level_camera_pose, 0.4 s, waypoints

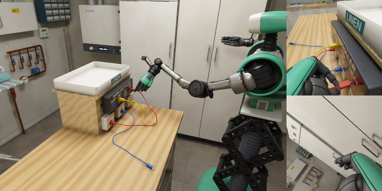R 658 257 1609, -100 2 -2, -1 2 100, 96, tips 15 -12 123, 21 106 124, 4 106 125, -13 107 122, -28 104 102. L -38 509 1168, -54 83 14, 26 0 97, 0, tips 14 -39 124, 16 -56 126, 6 -44 71, -10 -40 63, -21 -40 57. Base. Camera 1540, 1 43 91, 100 -1 0
R664564652400502498499502600096t500500500i500500500m500500500r500500500l500500500 L491627542446583514526500597000t500500500i500500500m500500500r500500500l500500500 B500500500

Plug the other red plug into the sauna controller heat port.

L489627543445582514526500597000t503482493i504520491m500500495r500500496l500499497
